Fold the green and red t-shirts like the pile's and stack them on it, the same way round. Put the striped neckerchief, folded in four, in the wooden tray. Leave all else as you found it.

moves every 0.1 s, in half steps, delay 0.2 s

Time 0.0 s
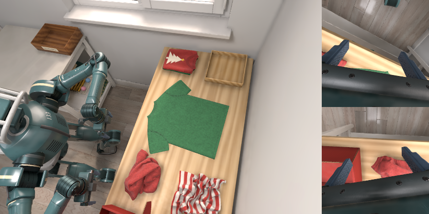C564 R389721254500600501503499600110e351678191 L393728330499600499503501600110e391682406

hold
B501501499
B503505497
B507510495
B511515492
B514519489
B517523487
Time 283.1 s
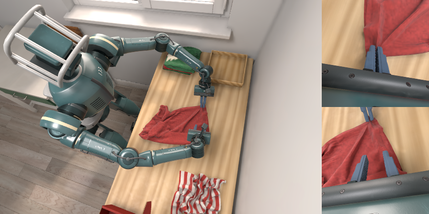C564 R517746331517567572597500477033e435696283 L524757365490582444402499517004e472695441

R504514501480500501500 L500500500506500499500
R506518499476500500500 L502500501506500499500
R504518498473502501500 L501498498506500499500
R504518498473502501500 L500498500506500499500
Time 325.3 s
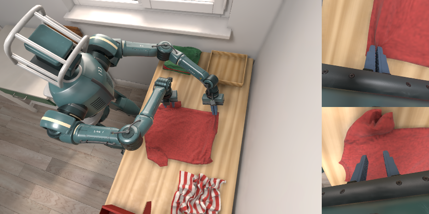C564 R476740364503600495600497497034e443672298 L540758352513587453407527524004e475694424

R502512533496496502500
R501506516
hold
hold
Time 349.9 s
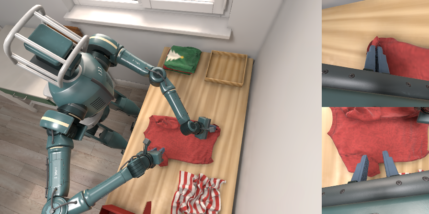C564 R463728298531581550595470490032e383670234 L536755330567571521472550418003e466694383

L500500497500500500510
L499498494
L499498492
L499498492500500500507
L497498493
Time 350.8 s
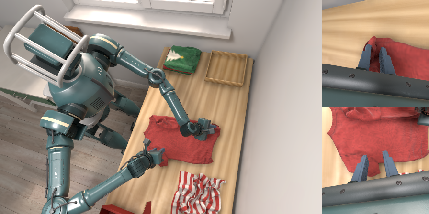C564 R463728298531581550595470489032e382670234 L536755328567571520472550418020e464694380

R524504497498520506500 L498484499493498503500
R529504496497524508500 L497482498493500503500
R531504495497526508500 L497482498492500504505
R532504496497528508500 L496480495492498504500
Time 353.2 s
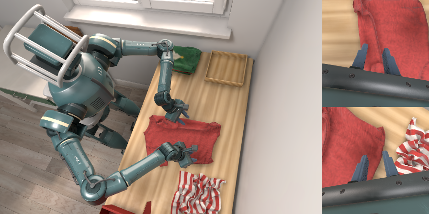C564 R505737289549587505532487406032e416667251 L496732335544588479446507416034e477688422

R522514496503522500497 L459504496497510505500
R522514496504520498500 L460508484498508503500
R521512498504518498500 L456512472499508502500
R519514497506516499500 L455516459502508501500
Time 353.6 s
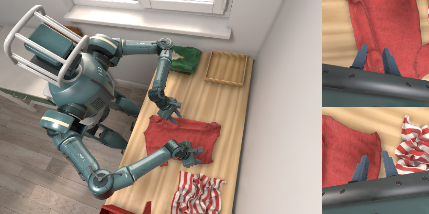C564 R511740288549587497514489402029e421669256 L486732336538588472440501420034e476690426

R518514498506516499500 L455518449503508500500
R518516498504518498500 L453522441500508500500e496508439
R518514498504518498500 L451526434500510500500
R517516497504518498500 L451530427500510500500
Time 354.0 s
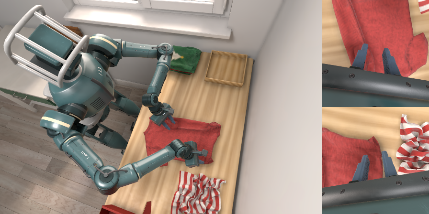C564 R515743287549587494501492400029e425671259 L477735328536589471436500424034e476692417

R514516498506518499500 L451534420500508500500
R513516499506518499500 L453534414500508500500
R513516499504516498500 L453536414500508500500
R510514500504514498500 L458534420500508500500
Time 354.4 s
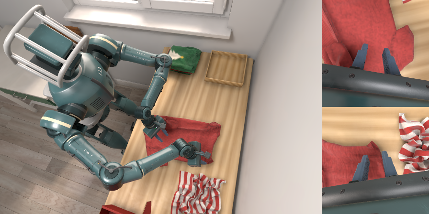C564 R519746287549587490488496401029e428674263 L466741313533589469431500428034e473695401

R507512500504512498500 L466530430500506500500
R504510501503510500500 L476522447499504502500
R503506500501506498500 L485516465499504502500
R503502500 L494508484
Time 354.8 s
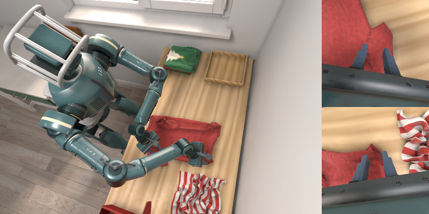C564 R521749287549587488477499403029e430676265 L457749295531589467427501432034e465699385

L496502495
hold
hold
R500502500500500500503 L502502501
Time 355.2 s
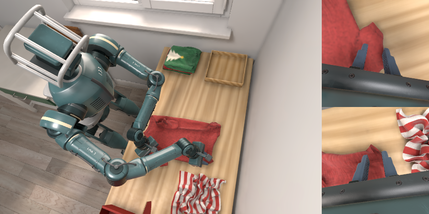C564 R521750286549586487474500403029e430677266 L454751291530589467426500433034e462699381

R498514503 L502514501
R498528506 L502526501
R497534508500500503500 L500532500
R497534508 L499530502
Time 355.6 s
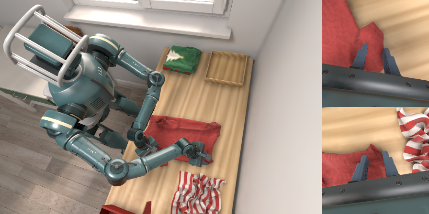C564 R521752287549586487474500403032e430678266 L454753291530589467426500433034e462700381

R498524506 L499522502
R499514502500500500497 L500514500
R500508500500500500509 L500508500
R500508500 L500508500
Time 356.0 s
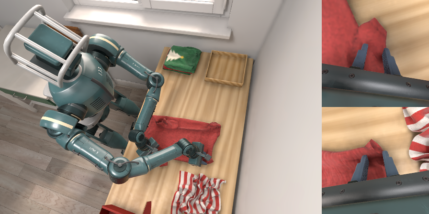C564 R521758288548587487474500403032e431682268 L454758291530589466426500433034e461703381

R500510500
hold
L502508501
R500510500500500500497 L502508501500500500497
hold
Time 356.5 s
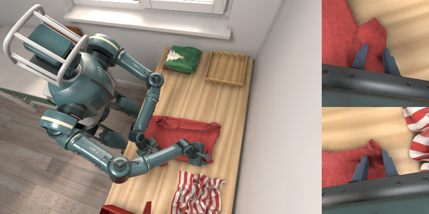C564 R521759288548587487474500403031e431682269 L454758291530589466426500433033e461703381

L502508501
hold
R498510499499500502497 L502508501503500500497
hold
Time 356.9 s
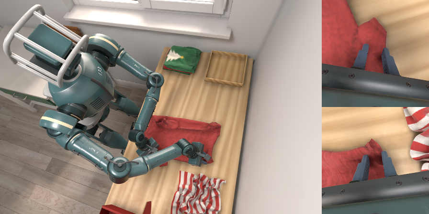C564 R521759288549586487474500403028e431682268 L454758291531589465426499433031e461703382

R498510499500500503497 L502508501502500501497
hold
R500512497499500502497 L503506502502500501496
hold
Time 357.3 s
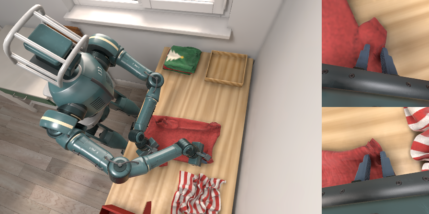C564 R521759289549587488474501403022e431682268 L454758291530589465426499433025e461703381

R498510496499500502497 L503508502503498500497
hold
R498510496499500502497 L502508501502500501497
hold
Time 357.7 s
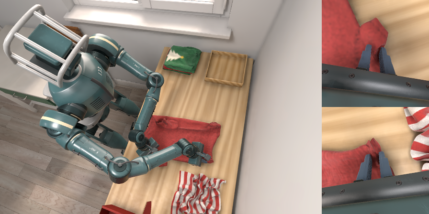C564 R521759288549586487474501403017e431682268 L454758291531589466426500433019e461703381

R498512499500500503493 L503508502502500501492
R498512499500500503493 L502508501503500500492
hold
L502508501500500500495
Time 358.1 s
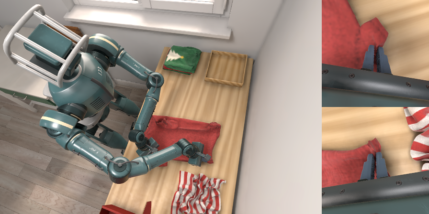C564 R521759288549586488474501403006e431682268 L454758291530589466426500433008e461703381

hold
R498510499
L503508500
hold
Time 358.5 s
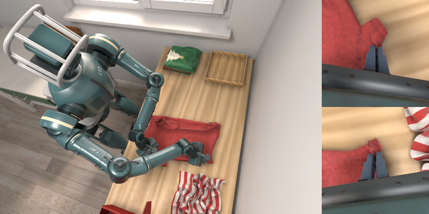C564 R521759288549586488474501403006e431682269 L454758291531589465426500433003e461703382

R500510497499500502495
hold
R497512498
hold
hold
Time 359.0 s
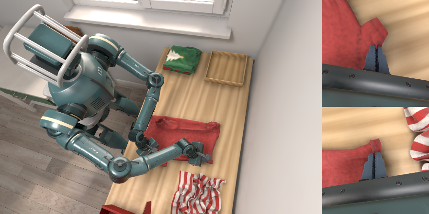C564 R521759288549586487474500403003e431682269 L454758291531589466426500433003e461703382

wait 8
R498508499 L502502504
R499504502 L504496508
R501500506498500503500 L506488512
R501494508 L504480515499500502500
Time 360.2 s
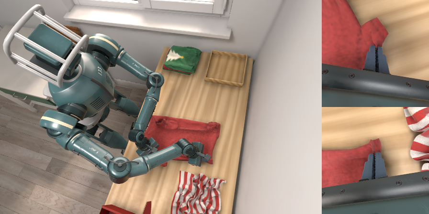C564 R521759288549586487474500403003e431682269 L454758291530589466426500433003e461703382

R502488511 L505476518496500502500
R502484511497500500500 L505474521
R504486512 L506476523497498500500
R504488512496500502500 L506476523496498502500
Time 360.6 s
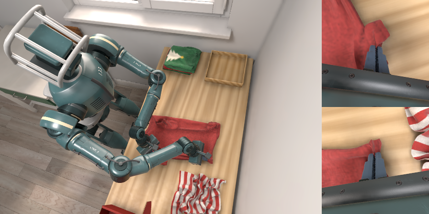C564 R521757290548587486474499403003e432681270 L455755294530589465426498433003e464702385

R504488512493500503500 L507476525492500501500
R504488512492500501500 L506478526488502504500
R504490512489500502500 L505478528485500504500
R504490512488500504500 L505478528482500505500
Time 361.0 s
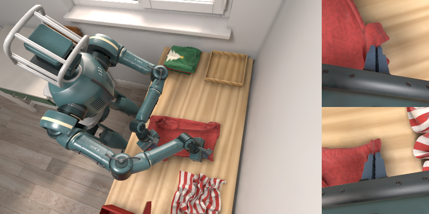C564 R522754293546587483474495403003e433680272 L457749299529588462426495433003e467701391

R502492514488500504500 L505482528479500505500
R504496512486500502500 L507488532481500506500
R504500515485500504500 L505496531481500506500
R504500515484500506500 L507504529482500505500
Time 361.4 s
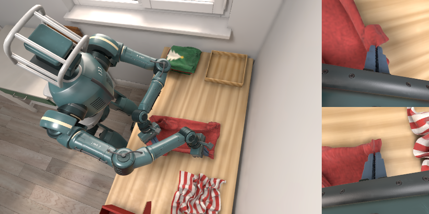C564 R523752295545586476475487404003e436678277 L458745305526583450426484434003e471702403

R502502514482500505500 L505512531481500503500
R504504512481500503500 L507516532479500505500
R502506514481500503500 L507520529481500506500
R502506514482500505500 L507520529482502505500
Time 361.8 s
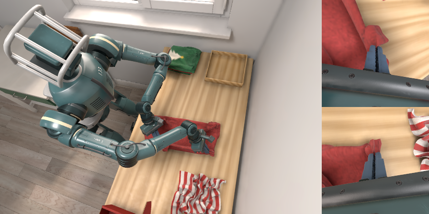C564 R523752298542584466475475406003e439679284 L460745312524576439427472437003e471706417

R502508511481500506500 L506522526482502505500
R502508511481500506500 L506522526482500505500
R502510511483500503500 L505520521485500504500
R501510508486500502500 L503518517489500502500e486508534
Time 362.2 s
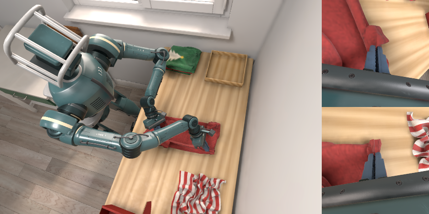C564 R524754301539580455477461411003e442681294 L461749318520568429428461442003e467711431

R501506506489500502500 L504514512492500501500
R500506503492500501500 L503510509494500501500
hold
L500502500
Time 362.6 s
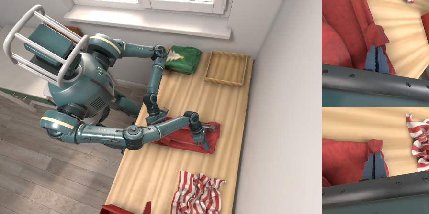C564 R525756303537576446478451416003e442685302 L463753322519561424429455446003e464713439

hold
hold
R500500503 L503502507
R501500506 L505502513
R503500507 L505502518499500502500
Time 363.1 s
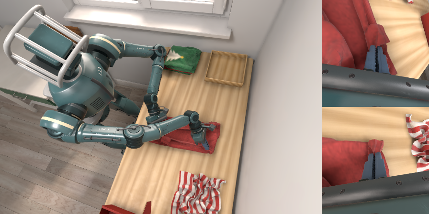C564 R525756303536575445478450416003e442685303 L463754323519561423429454446003e463714440

R503498507 L503500517
R501498506 L504500515
R501500506500500500510 L504502515500500500510
R503500507500500500505 L505500513500500500505
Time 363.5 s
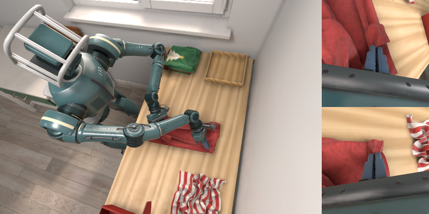C564 R525756304536575445478450416003e442686305 L464754326519561423430453446003e462713443

R501498508500500500508 L505498511500500500504
R501498508 L503496507
R503498507500500500513 L501498508500500500513
R503498507 L503498509
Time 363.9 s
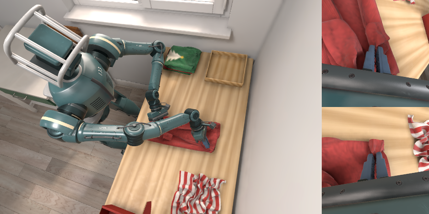C564 R525756305536575445478450416007e442686306 L465754329519560423430453446007e462712446

R503496507502500501500 L503496509
R503490507506500499500 L503488507503500500500
R501482508509500497507 L503482509506500499507
R501472508513500495500 L504474515508500499500e517468504
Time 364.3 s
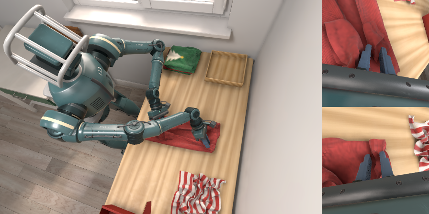C564 R526755307536576445478450416020e442686308 L465753331519561423430453446020e462711448

R500464507518500495504 L505468521511500498504
R499460504521496495500 L511466527513502495500
R496462502521490495500 L513466531515502493500
R492464497519484497500 L519466533516504494500
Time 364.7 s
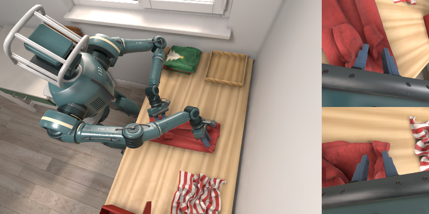C564 R526749309539579453477459412031e443680301 L466748334520565426429457444031e464705449

R491466492518480498503 L527468531517506493503
R489468488516476499500 L535470530516506491500
R485472483514476500500 L544472531516506491500
R482472477514476500500 L553474532516506491500
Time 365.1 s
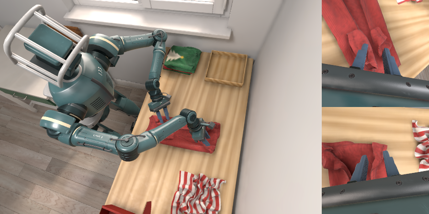C564 R525741308545584469485473405034e440673286 L470741340521572433425468442034e467696452

R479472471516476499503 L559474531516506491503e506450509
R475474466516476499500 L566476531517506493500
R473478462516478499500 L575478533518506491500
R469482457514478498500e448490432 L582482533517506490500
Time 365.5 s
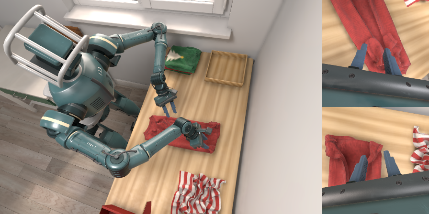C564 R521735304550586487503483401037e433668271 L481735347523577441421480442037e468686455

R467484453514478498503 L585484532516506491503
R469488454513480499500 L580488529515506493500
R473494459512482501500 L571492525512506494500
R478498468509486501500 L553496518509504494500
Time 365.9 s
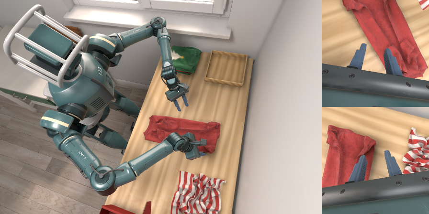C564 R514730295553585505519494402040e422667256 L498731354526583450417492444040e469679455

R486498478506492499500 L537496514506502495500
R492498490503496500500 L520498507
hold
hold
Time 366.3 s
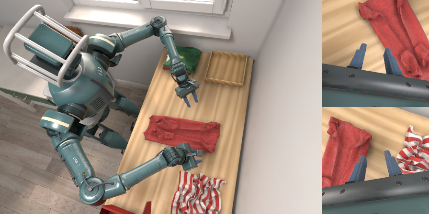C564 R509729288552584516528500404040e414669249 L510729357527585455415499447040e470677454

hold
R489500502499496502500 L491502499502502501500
R478502507499490502500 L481502499502508501500
R465500512499484502500 L472500498502512501500
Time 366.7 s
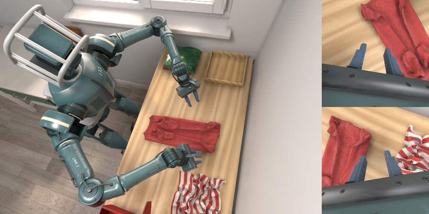C564 R509729288552584516529500404040e413669249 L511729358528585455415500447040e470677454

R453502518498480503500 L463502496502516501500
R444502522498476503500 L456504496503520500500
R440506524498474503500 L452504496503522500500
R438508525498472503500 L447506495503522502500
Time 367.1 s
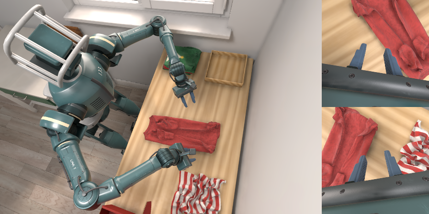C564 R500729291548585521541500409040e410669246 L504730357523586454410500456040e470677455

R439508528499472504500 L447508495503522502500e499496502
R438508530499472504500 L447508495503522502500e500494500
R439510531497472505500 L447508492503522500500
R439512531497472505500e484498491 L444512493503522502500
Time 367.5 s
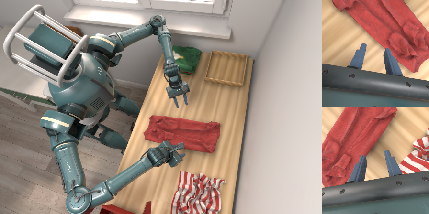C564 R487731297541586529559500419040e403669242 L493731356515587453404500471040e469677456

R438514533498472503497e483496493 L446512494503520502500
R438514533498472503497 L444512493503520502500
R438516533498474503500 L444514493503522502500
R440516534499476502500 L445514491503522500500
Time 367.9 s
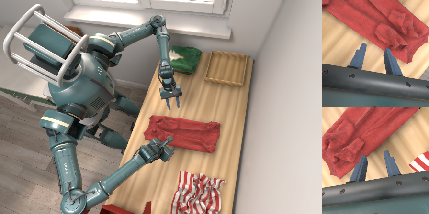C564 R474734304532588535574499433037e399669240 L481734355507588453401500486040e469677456

R439524535497476500500 L441524490503520500497e505506489
R441528539497476500500 L441530490502518501500e506506485
R443534540496478499500 L441534490502518501500
R443540543497478498500 L438540491502518501500
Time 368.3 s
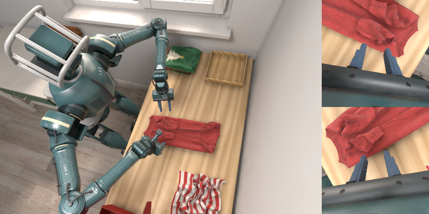C564 R461737311525589538585499448037e396670239 L469737353499589454400500502037e470680454

R445540544498478499500 L439540489502518501500
R450538541497480500500 L445538491502516501500
R457534534497484500500 L454532492503514500500
R470526525498488499500 L467526494501510498500
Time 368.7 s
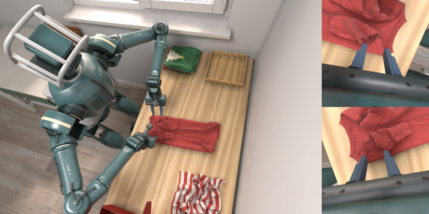C564 R449746320519590540593497462037e398674239 L456746351493590456401499515037e471684450

R480516518500492500500 L479518495500508500500
R489508509500496500500 L490508498
R496502502500498500500 L496502499
hold
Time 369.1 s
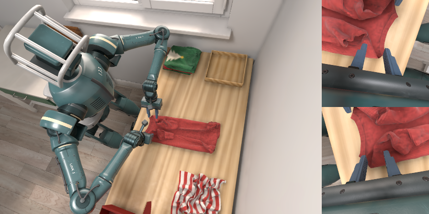C564 R443750325516590540595496470037e401677241 L450751350490590457402500522037e472687446

hold
R500502500 L502502501
R500512500 L503512500
R503524500 L504522498
R504530501 L504528498
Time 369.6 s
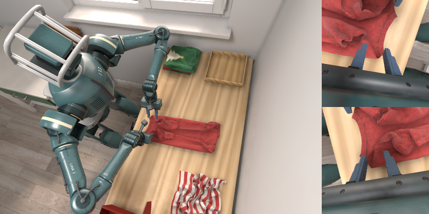C564 R443750325516590541595496470037e401677241 L449751350490590457402499522037e472688446

R503528500 L504528498
R500520500 L503520500
R500512500 L501510498
R500508500500500500497 L500506500
